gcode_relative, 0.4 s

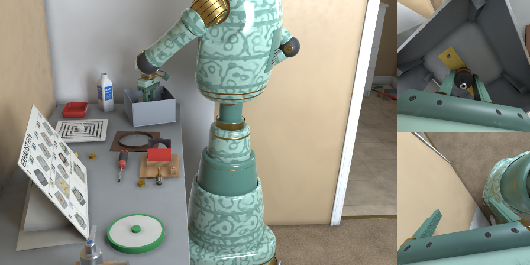R 12 -276 799, -29 -20 -94, -1 98 -21, 110. L 392 -23 849, 0 -1 -100, 18 98 -1, 39. Base. Camera -426 1743 1579, 28 -87 -41, -95 -32 2

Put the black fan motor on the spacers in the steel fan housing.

T2 G91 G1 X-0.4 Y0.2 Z-9.8 A0.0 B0.0 C0.0 S28.0
